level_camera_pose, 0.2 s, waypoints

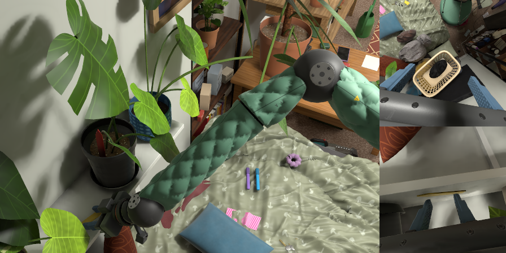R -258 944 580, -76 60 25, -32 0 -95, 45. L 319 641 155, 0 100 0, 28 0 -96, 110. Camera 2160, 0 71 70, 100 -1 0
R436736395424560525468500405045 L580660289500600500528500404110

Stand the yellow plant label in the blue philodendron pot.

R433736396420558514482499402045
